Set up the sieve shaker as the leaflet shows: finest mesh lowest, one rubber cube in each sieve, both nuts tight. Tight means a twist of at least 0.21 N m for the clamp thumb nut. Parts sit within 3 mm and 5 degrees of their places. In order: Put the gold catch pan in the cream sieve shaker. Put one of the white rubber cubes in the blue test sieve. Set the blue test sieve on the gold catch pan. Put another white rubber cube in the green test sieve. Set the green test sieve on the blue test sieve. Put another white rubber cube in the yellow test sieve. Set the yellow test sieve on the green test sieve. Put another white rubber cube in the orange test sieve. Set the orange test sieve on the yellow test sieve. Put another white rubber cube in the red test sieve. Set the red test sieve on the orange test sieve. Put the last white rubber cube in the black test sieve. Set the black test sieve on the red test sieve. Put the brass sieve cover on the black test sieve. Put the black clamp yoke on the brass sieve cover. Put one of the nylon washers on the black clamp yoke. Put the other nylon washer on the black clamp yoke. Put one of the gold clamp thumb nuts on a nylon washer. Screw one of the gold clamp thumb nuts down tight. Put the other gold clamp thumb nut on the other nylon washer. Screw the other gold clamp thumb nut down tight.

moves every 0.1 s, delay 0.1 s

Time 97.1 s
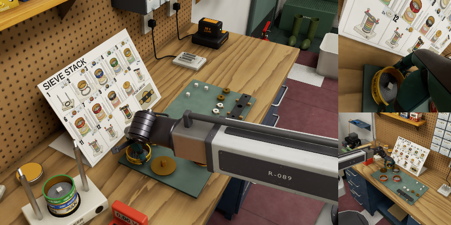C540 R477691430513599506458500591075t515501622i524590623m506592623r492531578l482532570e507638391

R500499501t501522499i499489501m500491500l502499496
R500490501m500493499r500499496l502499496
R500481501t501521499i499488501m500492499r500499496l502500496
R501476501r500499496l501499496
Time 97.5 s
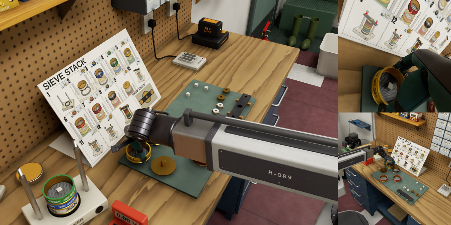C540 R477689430513599506458500591073t515503622i524590623m506590623r492530574l483531565e507637391

R501478501r500499496l501499496
R500486501r500499496l500499496
hold
Rt502521499r500499496l500500498
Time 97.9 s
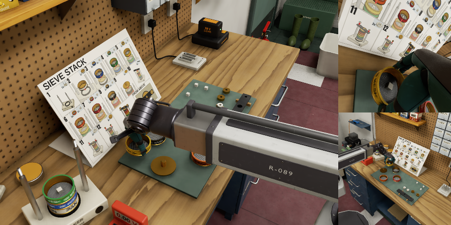C540 R477681430513599506458500591072t515503622i524590623m506590623r492529569l483530559e508630391

Rr500499496l500501498
R498499501
R490494503r500500496l500501499
R479489505499499500500
R467482507499498500500
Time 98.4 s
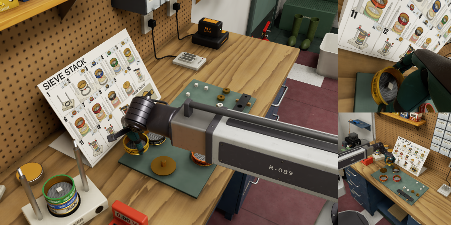C540 R473679430513599506458500591072t515503622i524590623m506590623r492528565l483531557e503628392

R459478507500498501500
R455473505500498501500
R456471500500497500500
R458467495500496500500
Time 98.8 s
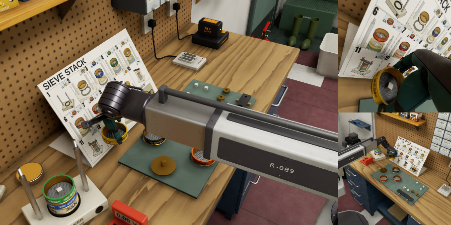C540 R455668432513599506455501589072t515503622i524590623m506590623r492528565l483531557e487619395

R461466489500496501500
R465465483500496501500
R468463478500496501500
R472463473500496500500
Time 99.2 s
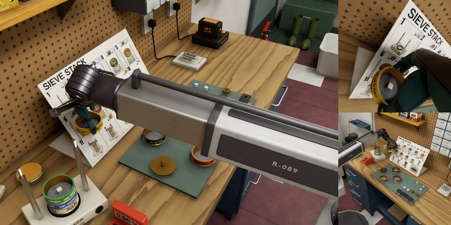C540 R440653425512599507450500586072t515503622i524590623m506590623r492528565l483531557e474606390

R476463470500496500500
R479463469500496500500
R480463467500496501500
R483467463499496500500
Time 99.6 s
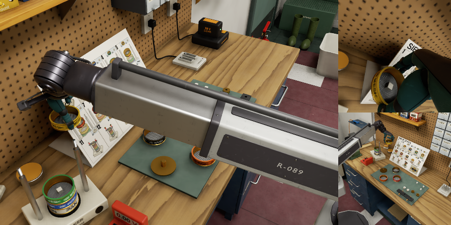C540 R430638412511599508445500583072t515503622i524590623m506590623r492528565l483531557e466593379

R489471458499496500500
R497478454500496500500
R505488451500496500500
R509501453499497500500
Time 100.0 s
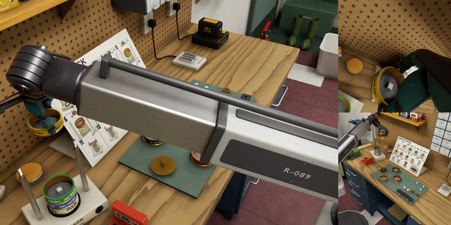C540 R428629392511599509440499580072t515503622i524590623m506590623r492528565l483531557e466585363

R510514458499498500500
R506532474
R503546490
R501553499
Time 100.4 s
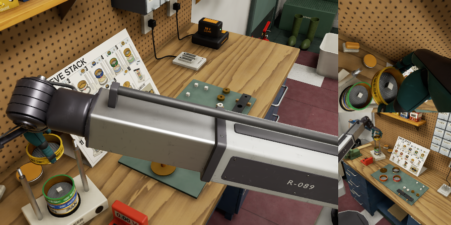C540 R430638380511599509438500579072t515503622i524590623m506590623r492528565l483531557e469591353

R500550501
R500540501
R500529501
R500515501
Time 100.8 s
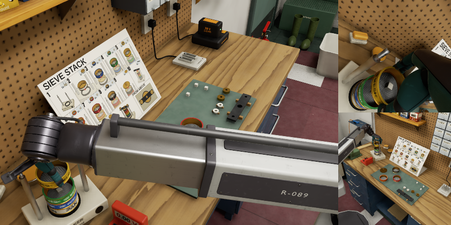C540 R430657380511599508439500579072t515503622i524590623m506590623r492528565l483531557e470608353

R500505501
hold
hold
R501505502500499500500
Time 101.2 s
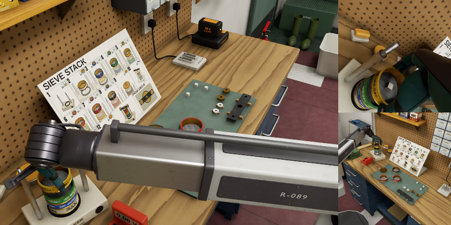C540 R430660379511599508439500579072t515503622i524590623m506590623r492528565l483531557e470611353

R501511502
R501513501
R501510501
R500507501
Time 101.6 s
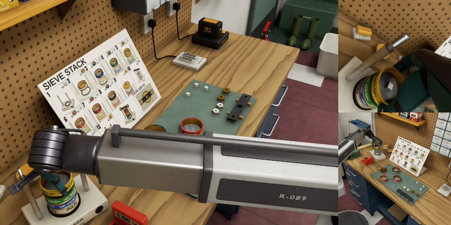C540 R431664380511599508438500578072t515503622i524590623m506590623r492528565l483531557e470615353

R500506501
hold
hold
hold
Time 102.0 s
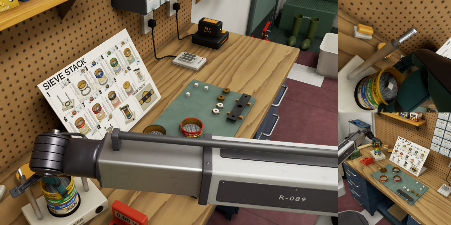C540 R431666379511599508438500578072t515503622i524590623m506590623r492528565l483531557e470617353

R500500502
Rt501516499i499491500m500494500
Rt500505500i500497500m500498500
R501500501t500499500i500501500m500501500r500500501
Rr500500501
Rt500499500i500501500m500501500r500500499
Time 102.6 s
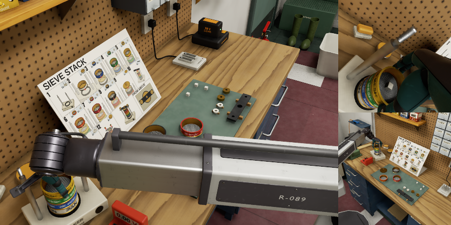C540 R431666380511599508438500578076t515501622i524592622m506592623r492528565l483531557e470617353

Rt500499500m500501500r500500499
Rt500497500i500502500m500503500
Rt500493500i500507498m500506500r500500503l500500503
Rt500494500m500506500r500500505l500500504
Rt500498500r499502508l500500509
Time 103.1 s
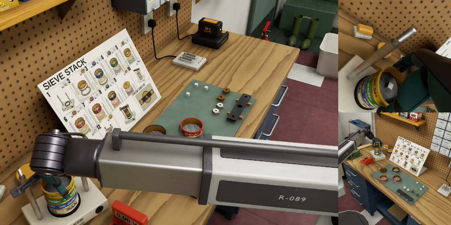C540 R431666380511599508438500578085t515496622i524596621m506596623r492528567l483531558e470617353

R500499502t500499500i500503499m500504500r499502507l500500505
R500493502t500498500i500503499m500505500r499501504l500500506
R500485501m500504500r500501503l500500504
R500477501r500501503l500500504
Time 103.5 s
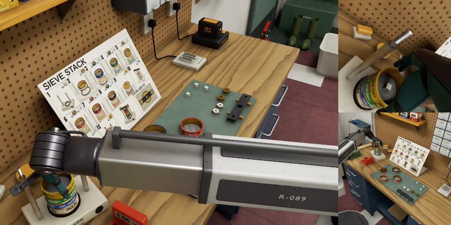C540 R431663380511599508438500578093t515493622i524601620m506602623r491530575l483531566e470614353

R500472501
R500475501r500501502l500501502
R500481501
R500490502l500501502
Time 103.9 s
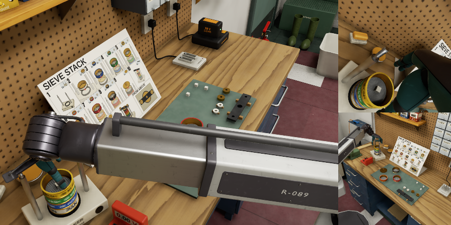C540 R431653380510599508438500578093t515492622i524602620m506603623r492531578l482531569e470606353

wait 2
R500500501l500501501
hold
Ri498500500m500495500
Rt500499500i496501500m498477498
Rt500498500i493501499m498449485
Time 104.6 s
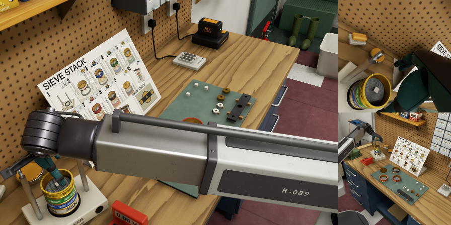C540 R431652380511599508438500578093t515492622i523602620m506600623r492532579l482532570e470605353

Ri493502499m500443468
Rm502459468
hold
Rm501495490
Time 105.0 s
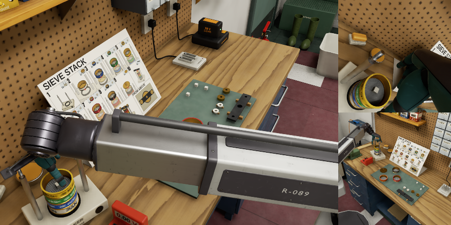C540 R431652380511599508438500578066t515491622i516603619m506539593r492532579l482532570e470605353

Rm500498496
R500498501t500501500i500498501m500499498
R500488501t500505500i500495502
R500475502t500508500i500492502
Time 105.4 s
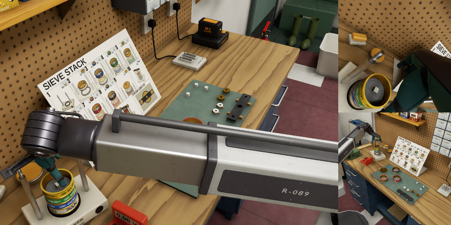C540 R431652380511599508438500578065t515490622i516603619m506536587r492532579l482532570e470605353

R501461503t500510500i500491503
R503453506t500510499i499490502
R512461519500504500500t500510500
R522476534500509500500t500511500i500493501
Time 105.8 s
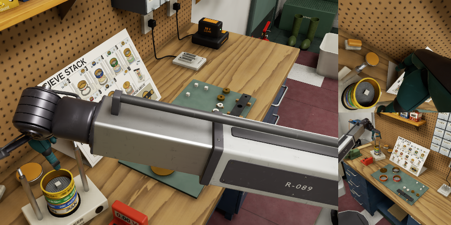C540 R432635381510599508438500579046t515503622i515591622m506536587r492532579l482532570e471589355

R529492543500512499500t500510500i500492501
R531501546500512499500i500490501
R532507547500512500500t500505500i500489501
R531510547500512500500t500504500i500489500
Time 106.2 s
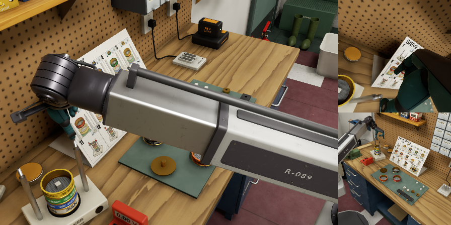C540 R442632396512599506450500587032t515513622i515583623m506536587r492532579l482532570e477588365

R531513547501512499500t500504500i500491500
R530516546501512499500t500506500
R530519545500512500500t500507500i500494500
R530520544500512500500t500507500
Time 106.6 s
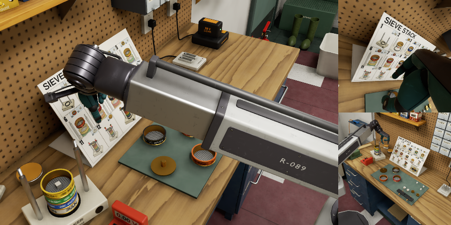C540 R457638417513599504468500595020t515519622i515571623m506536587r492532579l482532570e487594383

R530520544501511500500t500501500
R529521544501511499500t500504499i500494499m500500499r500499498l500500499
R529521544500511499500t500501500i499500500m501500500r500500499l500500501
R529521544500511500500t500504500i500501500m501500500l500500501
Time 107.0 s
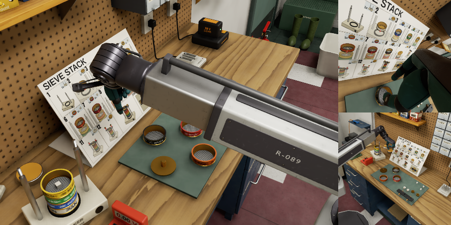C540 R468646433513599502482500598013t515523622i515566623m506536587r492531579l482532570e492600394

R530521544501511500500t501505499i501496500m500500499r500500499l501500500
R530521544501512500500t501513496i502487497m500498496r500499496l501499497
R529521544500512499500t500501500i500501500m499500500r500500499l501500500
R529520543500511499500i499507501r500500501l500500501
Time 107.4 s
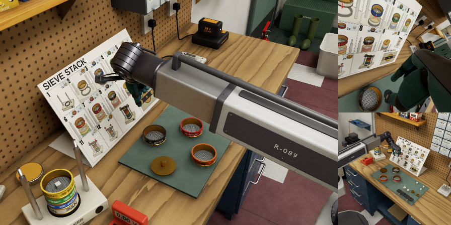C540 R483656453513599500500500600000t516533620i517558621m507535584r492531576l482532569e500609413

R529521543501511500500l500501502
R529521543501511500500
R529521544501511500500
R530521544501512499500
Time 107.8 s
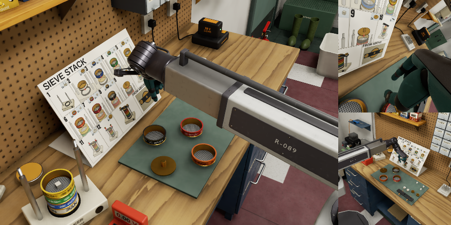C540 R493663468513599498514501599009t515528622i515568623m506536586r492531578l482532570e504615425

R530521543500511499500
R529521543500511500500
R529522543501511500500
R528522542501511500500
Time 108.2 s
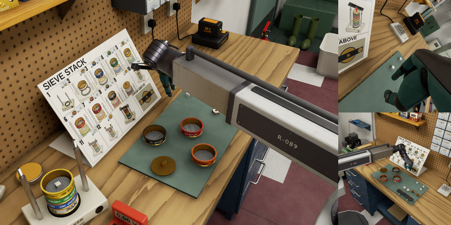C540 R508673488513599495533501595009t515528622i515568623m506536586r492531578l482532570e512624446

R528521542501511500500
R526520539500510500500
R521516531500508499500
R515513522501506499500
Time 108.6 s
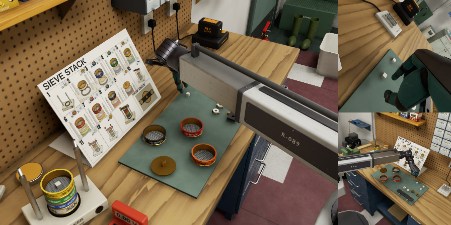C540 R518681503512599493545501589009t515528622i515568623m506536586r492531578l482532570e516630460

R507507511
hold
R499500500500500500500
hold
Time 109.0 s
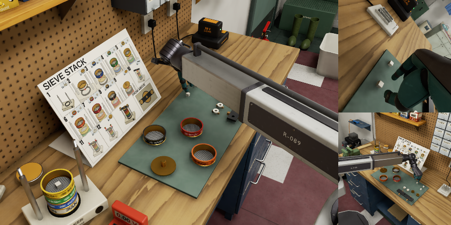C540 R522685509512599493550500587009t515528622i515568623m506536586r492531578l482532570e518633466

R500501500
R499509503500501500500
R497517507
R497521506500501500500
R499518503
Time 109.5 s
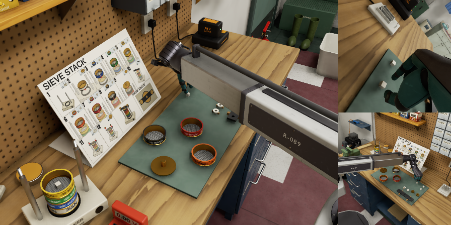C540 R521689511512599493551500586009t515528622i515568623m506536586r492531578l482532570e517638468

R500511501
hold
hold
Rt500502500i500497500
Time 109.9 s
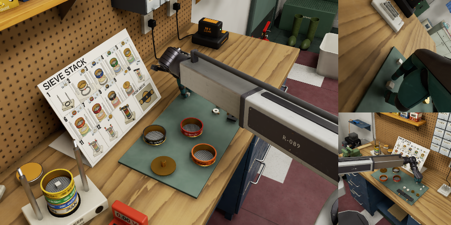C540 R521693511512599493551500586009t515528622i515568623m506536586r492531578l482532570e517641468

Rt500505500i501494499
Rt500505500
Rt500505500
Rt500504500
Rt500504500i500497500
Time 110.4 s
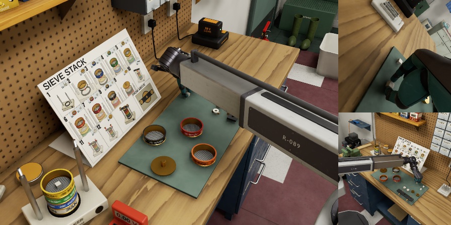C540 R521693511512599493551500586002t515533622i516562622m506536586r492531578l482532570e517640468

Rt500502499i499503501r500500499
Rt500507497i500498499m501499496r500499496l501499497
Rt501507497i501497499m501498496l502499496
Rt501509498i501492499m500498496r500499496
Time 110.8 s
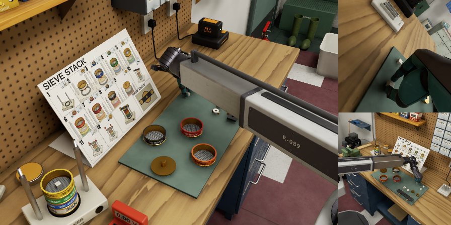C540 R521693511512599493551500586000t515537621i516563622m506536585r492531577l482532569e517640468

Rm500498496r500499496l502499496
Rt501506499m500498496r500499496l501499496
Rt500508498i501491498m500499496r500499496l501499496
Rt501509497i501493498m500499496r500499496l501499496
